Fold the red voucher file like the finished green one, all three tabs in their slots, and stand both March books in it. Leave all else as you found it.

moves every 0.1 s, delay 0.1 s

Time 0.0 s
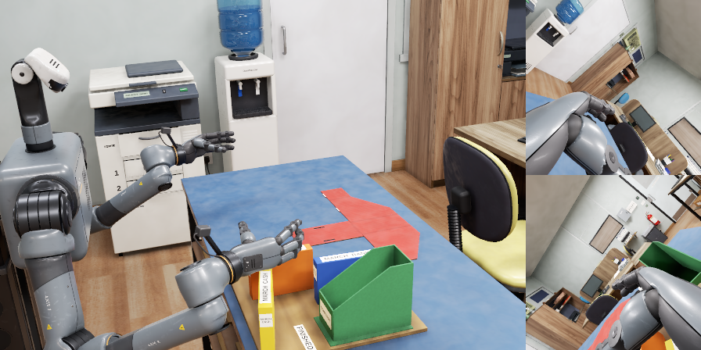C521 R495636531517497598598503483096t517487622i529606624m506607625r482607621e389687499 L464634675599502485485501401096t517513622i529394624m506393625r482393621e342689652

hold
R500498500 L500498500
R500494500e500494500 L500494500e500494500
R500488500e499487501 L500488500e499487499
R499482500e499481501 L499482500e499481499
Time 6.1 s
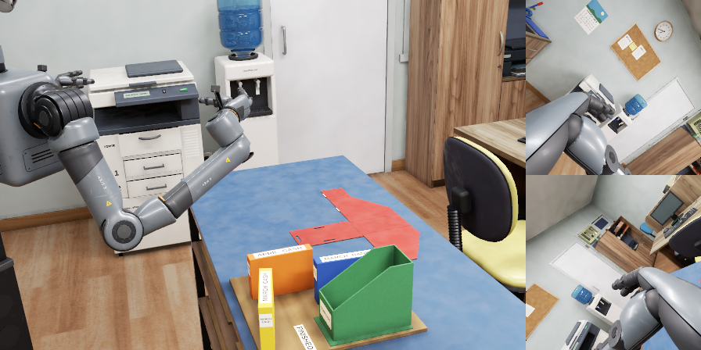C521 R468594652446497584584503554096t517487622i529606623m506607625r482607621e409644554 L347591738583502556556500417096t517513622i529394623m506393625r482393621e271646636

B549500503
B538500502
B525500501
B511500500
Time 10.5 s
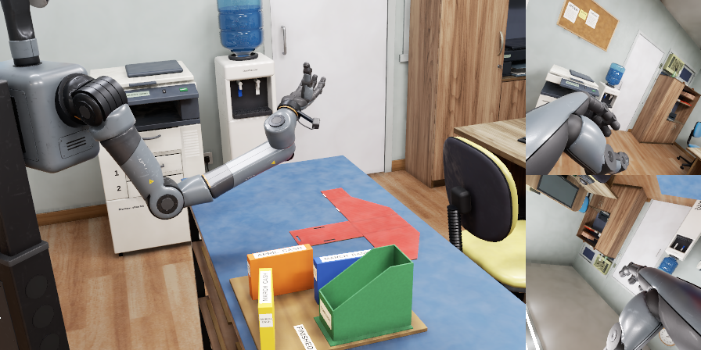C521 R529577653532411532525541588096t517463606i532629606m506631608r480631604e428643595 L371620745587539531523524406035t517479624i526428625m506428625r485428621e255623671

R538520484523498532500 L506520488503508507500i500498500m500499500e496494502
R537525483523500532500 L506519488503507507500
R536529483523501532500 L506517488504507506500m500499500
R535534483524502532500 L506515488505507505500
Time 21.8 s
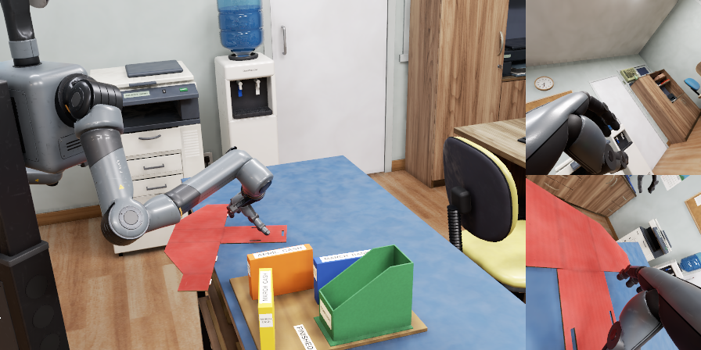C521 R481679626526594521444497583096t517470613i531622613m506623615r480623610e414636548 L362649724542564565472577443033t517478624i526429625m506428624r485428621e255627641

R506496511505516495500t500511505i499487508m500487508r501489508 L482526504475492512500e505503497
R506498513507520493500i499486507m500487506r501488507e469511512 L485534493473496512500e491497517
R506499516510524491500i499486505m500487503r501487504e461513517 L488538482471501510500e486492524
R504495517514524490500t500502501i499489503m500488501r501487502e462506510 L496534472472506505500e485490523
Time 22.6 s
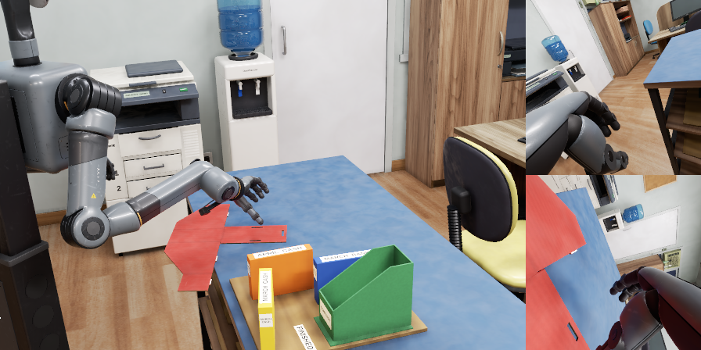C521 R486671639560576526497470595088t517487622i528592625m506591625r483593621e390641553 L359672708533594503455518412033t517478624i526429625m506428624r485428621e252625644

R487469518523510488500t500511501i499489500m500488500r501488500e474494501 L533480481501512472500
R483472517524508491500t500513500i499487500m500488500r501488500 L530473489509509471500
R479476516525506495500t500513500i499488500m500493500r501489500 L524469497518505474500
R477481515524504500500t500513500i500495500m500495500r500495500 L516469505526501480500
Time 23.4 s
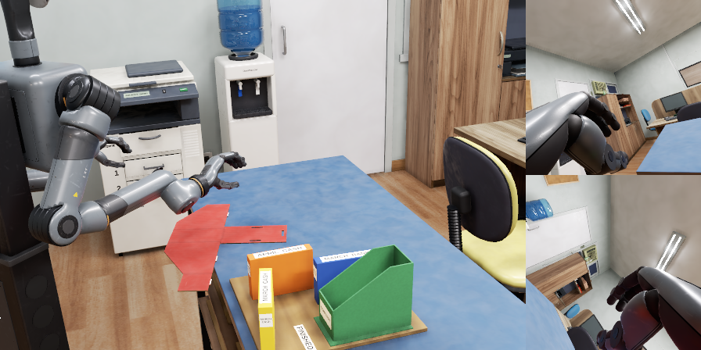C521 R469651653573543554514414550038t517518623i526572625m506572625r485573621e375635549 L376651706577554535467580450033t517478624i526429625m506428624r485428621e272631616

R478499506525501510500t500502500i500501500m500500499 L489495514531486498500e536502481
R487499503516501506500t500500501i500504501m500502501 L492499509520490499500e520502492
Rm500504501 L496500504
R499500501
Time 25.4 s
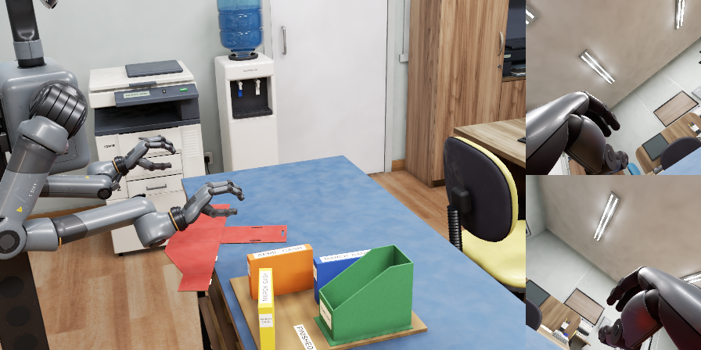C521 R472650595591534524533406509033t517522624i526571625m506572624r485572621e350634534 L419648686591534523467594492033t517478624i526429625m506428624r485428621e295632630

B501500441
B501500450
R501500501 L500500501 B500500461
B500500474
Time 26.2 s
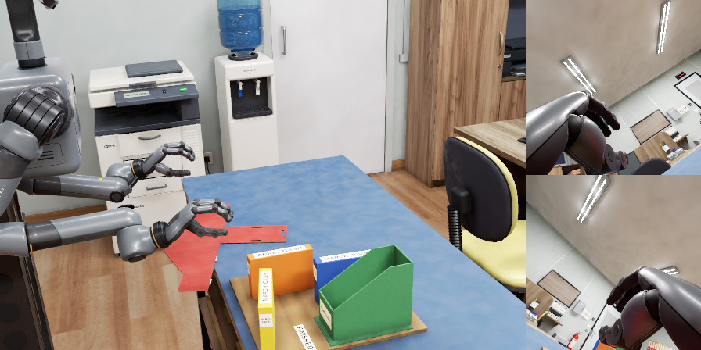C521 R467650569594534505534406502033t517522624i526571625m506572624r485572621e333634535 L434648669594534504466594499033t517478624i526429625m506428624r485428621e302632641

hold
R500500499
hold
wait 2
R481508499500502501500 L489509491500502501500e489493505
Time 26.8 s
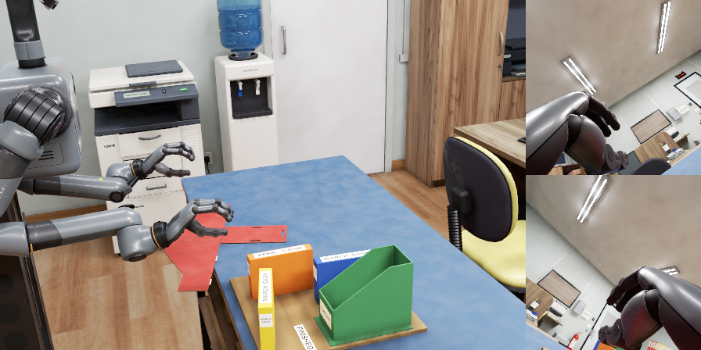C521 R467650569594534505534406502033t517522624i526571625m506572624r485572621e333634535 L434648669594534504466594499033t517478624i526429625m506428624r485428621e302632641

R461515498500503502500 L477519481500503503500e478487511
R451518497500504503500 L470524476500504503500e475484515
R449519496500504503500 L469524475500504503500e477485520
R448521497500504503500 L473527476499504502500e481488524
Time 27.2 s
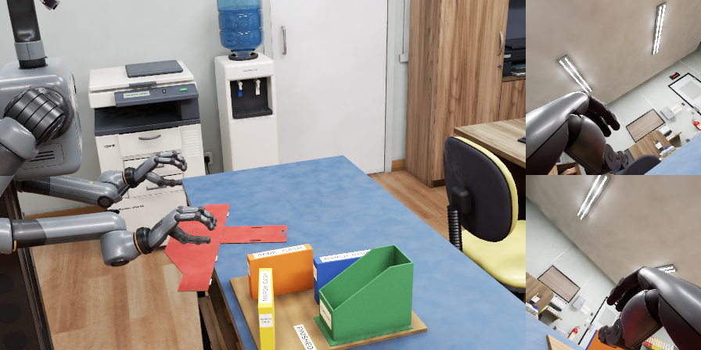C521 R453656568593537501537407501033t517522624i526572625m506572624r485572621e325627533 L426655662593537501463593500033t517478624i526429625m506428624r485428621e294628644

R449524497500504502500 L477529479499504501500e489493521
R457526497500504500500 L482528483500504499500
R466529498500503496500 L487528486500503496500
R478533498500502492500 L493531490499502492500e515518514
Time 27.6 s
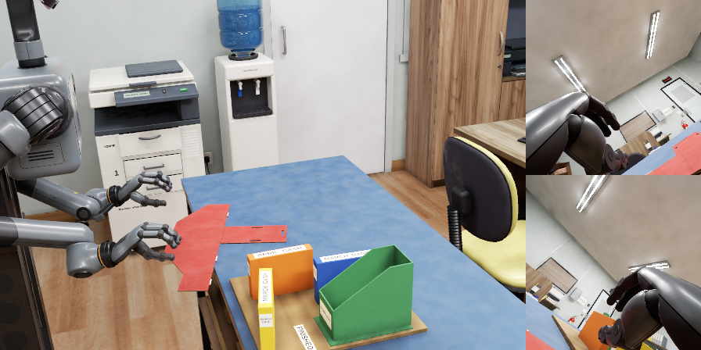C521 R432666566592539496539408498033t517522624i526572625m506572624r485572621e317617530 L416667653592538495462593502033t517478624i526429625m506428624r485428621e289624652

R489537498499501489500 L497535493499501489500e525526518
R499541499499501485500 L502538496499501486500e536531518
R504540500499501484500 L505536498498501486500e542531518
R505525501499500490500 L504522500499500491500e529519513
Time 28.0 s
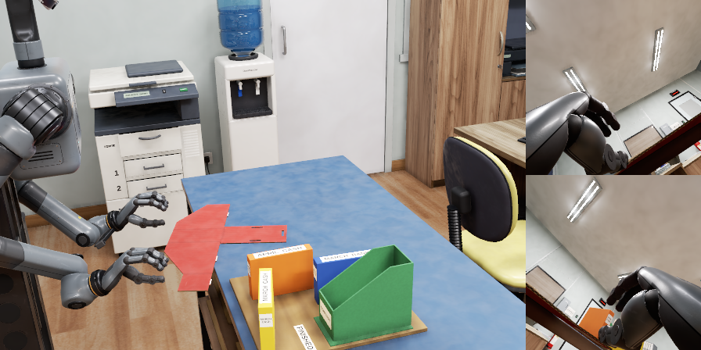C521 R425678565596527494526404498033t517522624i526572625m506572624r485572621e327628532 L414679649597525494475597502033t517478624i526429625m506428624r485428621e299635659

R503508500499500496500
hold
hold
L500500500
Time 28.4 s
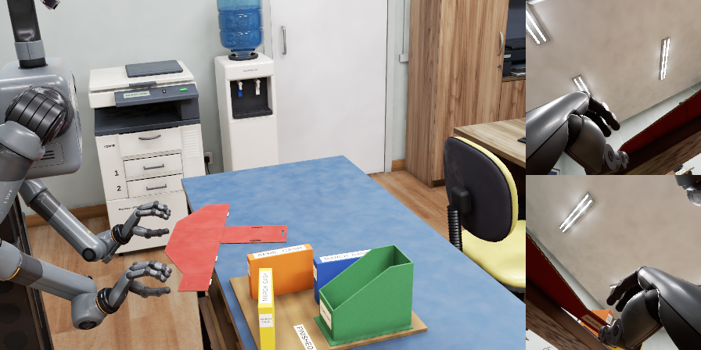C521 R427687565599513493513401499033t517522624i526572625m506572624r485572621e335635535 L415687650599513493487599501033t517478624i526429625m506428624r485428621e307640662

hold
R502501501
hold
hold
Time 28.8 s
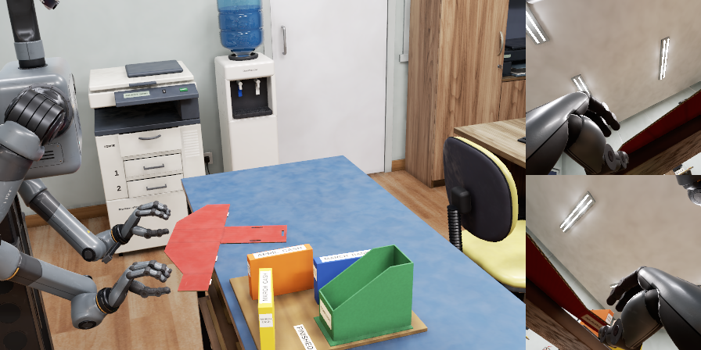C521 R427687566599514493514401499033t517522624i526572625m506572624r485572621e335635535 L415687650599514493486599501033t517478624i526429625m506428624r485428621e307640662

hold
hold
R510500499t500503500i500497500m500498500r500497500 L509500499t500497500i500503500m500503500r500503500
R519500499t500505499m500499500r500496500 L517500498t500496500i500502500m500501500r500504500e511506504
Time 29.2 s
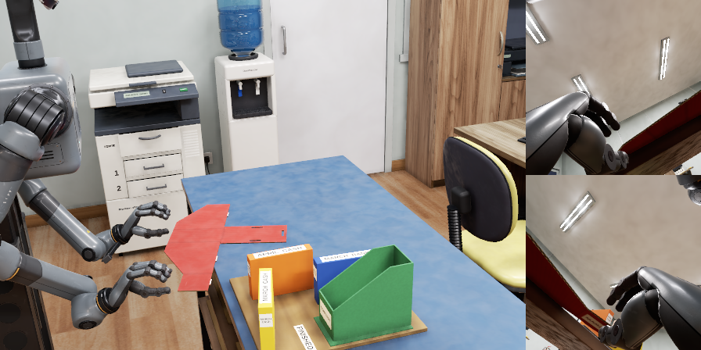C521 R427687566599514493514401499033t517522624i526572625m506572624r485572621e335635535 L415687650599514493486599501033t517478624i526429625m506428624r485428621e307640662

R522500499500499500500t501513497i499493498m500497499 L520500498t501486497i499508498m500504499e513506508
R521500499t500502500i500498500m500500501 L518501498t500497500i500502500m500501500e512506505
R520500498t500506499i500496499m500498500 L518500499500499500500t500490498i500506499m500504500e512506501
R519499498500499500500t499494501i500502500 L518500498t499506501i500497501m500500501e512506503
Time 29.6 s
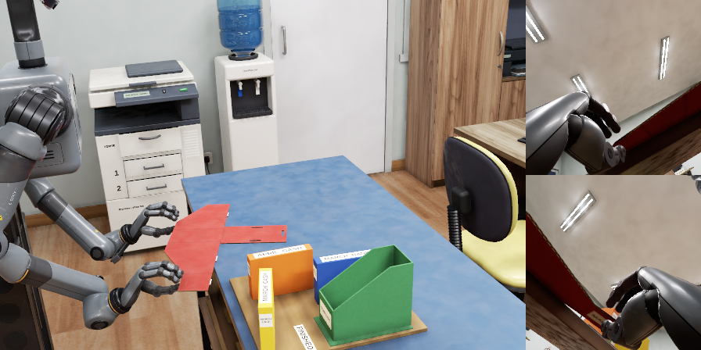C521 R435687565599513494513401499021t518530622i525566624m506570624r485569621e339637535 L422687649599514493486599501021t518470622i525434624m506431624r485431621e312642664

R512499499m500498500 L511500499e508503503
R505500500i500503501 L504500500m500499500e502500502
hold
Rt500502500i500499500m500497500r500498500 Lt500498500i500502500m500502500r500502500
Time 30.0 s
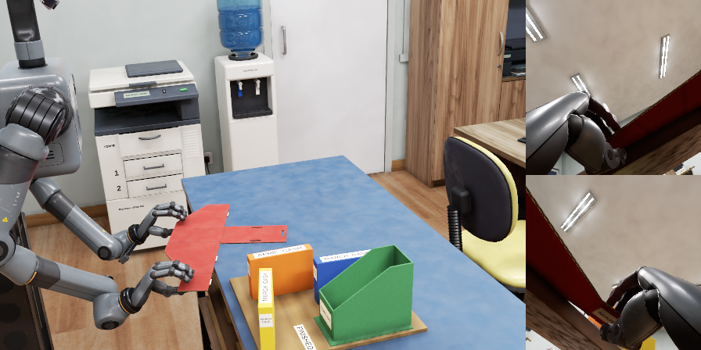C521 R441687565599514495514401499026t517526623i525568624m506568625r485568621e342639534 L428687649599514494486599501025t517474623i525432625m506432625r486432621e316644665

Rt500504500m500499500 Lt501494499i500504499m500502499
Rt501513497i499493498m500496498 Lt500498500i500502500m500502500
Rt500502500i500499500m500499500 Lt500494498i500504499m500502499
Rt501508498i500496499m500497499r500495500 Lt500501501i500500501m500501501r500502500
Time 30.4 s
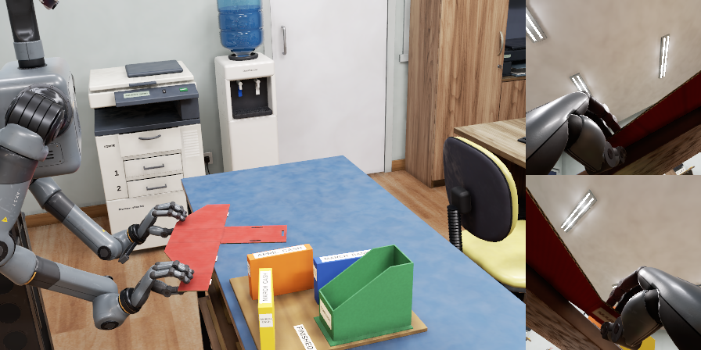C521 R441687565599513495513401500019t517531623i525566624m506566624r486567621e342639534 L428687649599514494486599501020t517471623i525435624m506434624r486433621e315644665

Rt500498502i500499501m500497501 Lt500498501i500504501m500504501r500505500
Rt500500502i500498501m500496501r500495500 Li500503500
Rt499499502i500498501m500496501r500495500 Lt500496501i499506500m500506500r500505500
Rt500504500i500496500m500495500r500495500 Lt500495500i499506500m500506500r500505500
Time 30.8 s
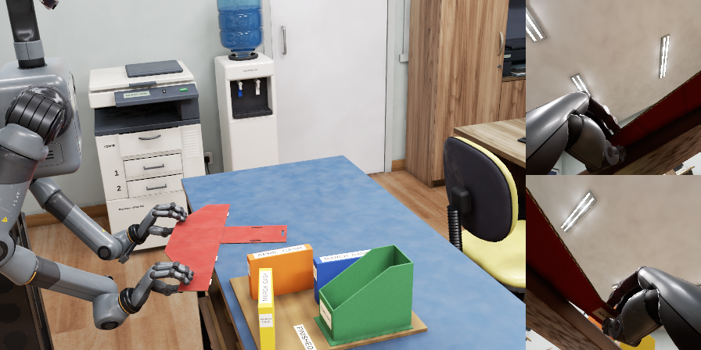C521 R441687565599513495513401500013t517533623i525563624m506562625r486562621e342639534 L428687649599514494486599501015t517469624i525438625m506437625r486437621e315644665

Rt500506500i500495500m500494500r500495500 Lt500495500i499505500m500506500r500505500
Rt500506500i500495500m500494500r500495500 Lt500494499i499507499m500506499r500505500
Rt500505500i500495500m500494500r500495500 Lt500495499m500506499r500505500
Rt500501500i500495500m500499500r500496500 Lt500495500i500504500r500505500
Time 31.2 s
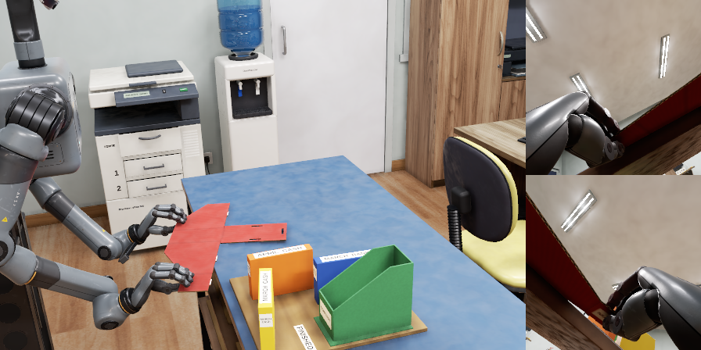C521 R441687565599513495513401500003t517538624i524558625m506556625r487556621e342639534 L428687649599514494486599501003t517464624i524444625m506444625r487443621e315644665

Ri500495500m500500499 Lt501493498i500504499m500502499r501506500
Rt501514495i500495498m500495498r500496500 Lt502480492i499510495m500505497r500503499
Rt503527489i499489495m500492496 Lt504470485i499516492m500508495r500506497
Rt505535483i499485492m500490495r500495498 Lt504470485i499517492m500509495r501507497
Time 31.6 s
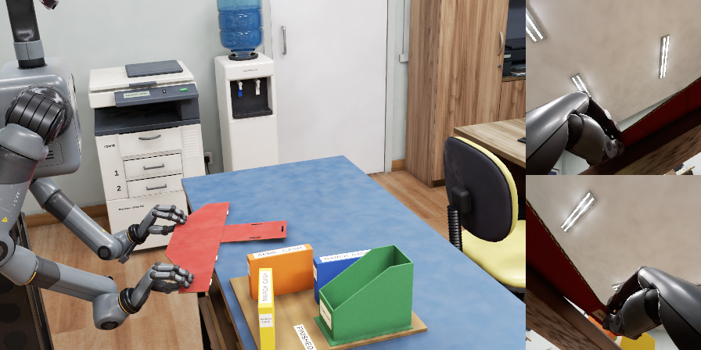C521 R441687565599513495513401500000t517538624i524554625m506554625r487552622e342639534 L428687649599514494487599501000t517462624i524447625m506446625r487447622e315644665

Ri499484492r500494497 Lt505470485i499518491m500510495r501506497
Ri499483492m500490495
Lr501507497
R499499500 Lr500506497
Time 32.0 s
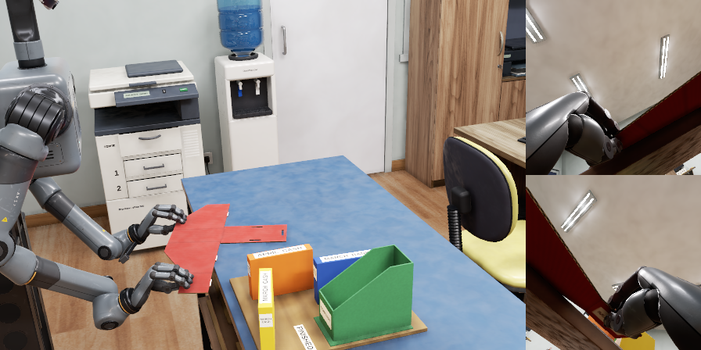C521 R441687565599513495513401500000t517540624i524555624m506553624r487551621e342639534 L428686649599513494487599501000t517460623i524447624m506446624r487447622e315644665

hold
hold
hold
R504488500495499506500 L503493500504500506500
R508477501489498511500 L506485501509501510500
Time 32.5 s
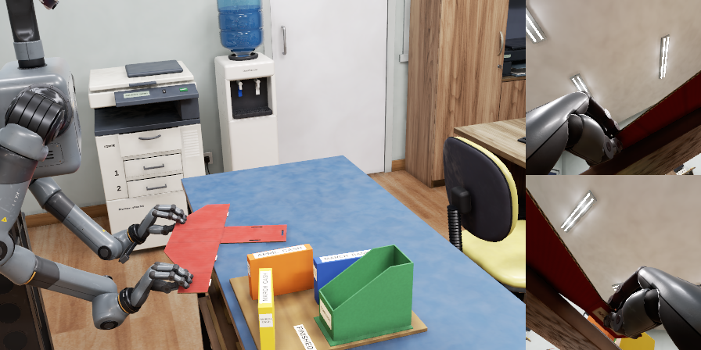C521 R441687565599513495513401500000t517540624i524554624m506553624r487551621e342639534 L428686649599513494487599501000t517460623i524447624m506446624r487446621e316644665

R509473502487497512500 L507482501510502510500
R510474503486496511500 L508483501510503509500
R513476505485495511500 L510484501510503509500i498519491r500502499
R515477506485495511500 L511485501509503509500
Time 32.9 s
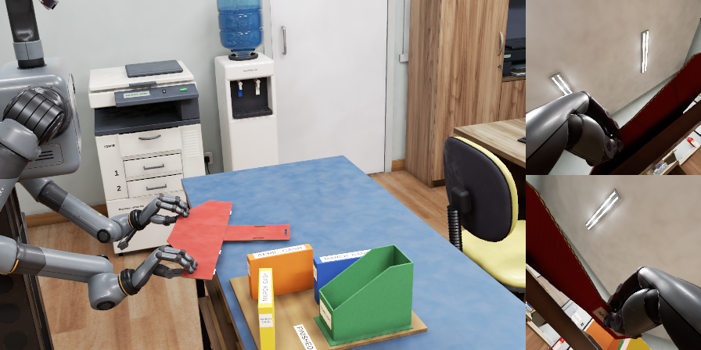C521 R445677566596528495529406519000t517540624i524555624m506553624r487550621e332630529 L431680649596528494473595515000t517460623i524446625m506447624r487449620e307640667

R514478507486495510500 L512486501509504509500
R513478508486495510500 L513485502510505508500
R514479510486494510500 L513485502510506508500
R516480511486494511500 L514486502509507508500
